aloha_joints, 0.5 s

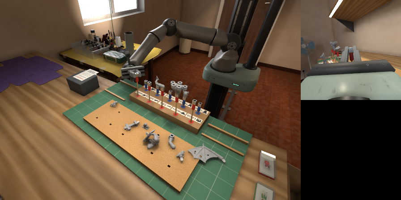R joints 68 74 49 74 64 78 49, 645 -254 156, 59 73 34, 78 -63 0, 13. Torso joints 449. Base. Camera 1122 138 491, -66 -44 -61, -56 83 0
[1.181, 1.297, 0.847, 1.283, 1.123, 1.357, 0.854, 0.12, 0.449, 0.000, 0.000, 0.000]

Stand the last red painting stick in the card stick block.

[1.178, 1.313, 0.839, 1.281, 1.108, 1.363, 0.818, 0.00, 0.449, 0.000, 0.000, 0.000]
